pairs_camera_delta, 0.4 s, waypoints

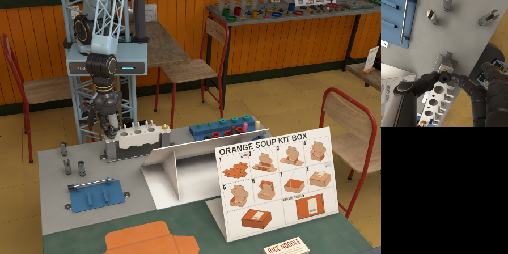R -313 16 1521, -2 84 55, -61 -45 66, 22, tips 0 -23 175, 30 95 177, 0 22 177, -30 94 176. Base. Camera 1786, 3 -83 -55

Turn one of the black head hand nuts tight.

position x=-1 y=+0 z=+0 rotation rx=+0.1 ry=-1.1 rz=-0.7 grip=-1 thumb thumb_x=+0 thumb_y=-1 thumb_z=+0 index index_x=+0 index_y=+0 index_z=+0 middle middle_x=+0 middle_y=+1 middle_z=+1 ring ring_x=+0 ring_y=+0 ring_z=+0 | base forward=+0 left=+0 turn_left=+0.0
